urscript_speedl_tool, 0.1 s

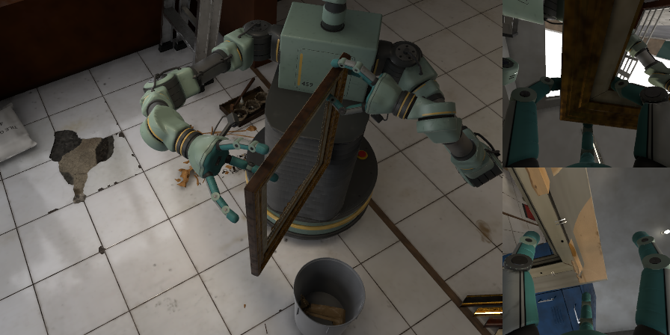R 0 699 482, 82 1 -57, -41 -68 -60, 142, tips 0 -82 147, 71 41 147, -71 41 146. L 188 701 775, -84 -2 54, -41 67 -62, 76, tips 0 46 146, 37 -23 146, -44 -21 146. Camera 1713, -1 81 59, 100 1 0

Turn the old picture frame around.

speedl(in_tool([0.001, 0.001, -0.062, 0.00, 0.00, 0.00]), a=5) # right
rq_move(0) # right
set_thumb([0.000, 0.000, 0.000]) # right
set_index([0.000, 0.000, 0.000]) # right
set_middle([0.000, 0.000, 0.000]) # right
speedl(in_tool([0.000, 0.000, 0.000, 0.00, 0.00, 0.00]), a=5) # left
rq_move(145) # left
set_thumb([0.000, 0.000, 0.000]) # left
set_index([0.012, 0.011, 0.000]) # left
set_middle([0.000, 0.000, 0.000]) # left
